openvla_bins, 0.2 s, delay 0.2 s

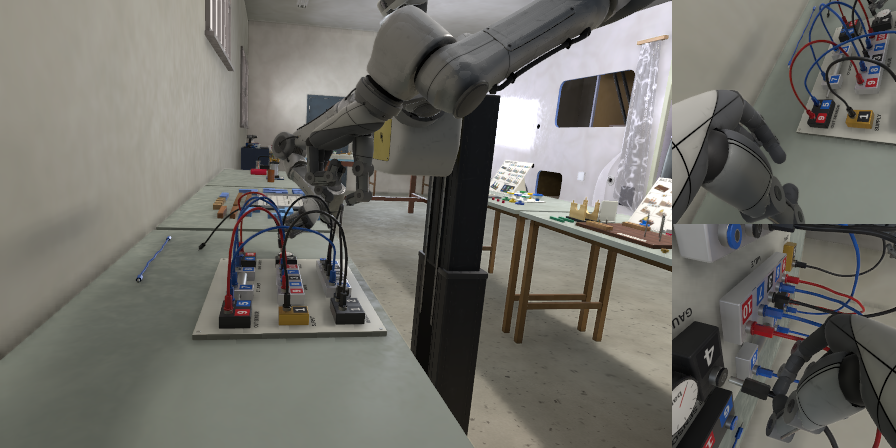R -166 30 1279, -89 44 -10, 19 16 -97, 0, tips 18 43 122, 23 57 125, 7 49 67, -11 47 60. L 5 -33 649, -5 98 20, 81 16 -57, 12, tips 16 -30 122, 18 -71 124, 7 -47 80, -11 -43 71. Base. Camera 400, 5 -98 -20

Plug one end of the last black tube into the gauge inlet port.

128 130 128 128 128 128 1 128 128 128 128 128 128 128 128 128 128 128 128 128 128 128 128 128 128 31 128 128 128 128 128 128 128 128 128 128 128 128 128 128 128
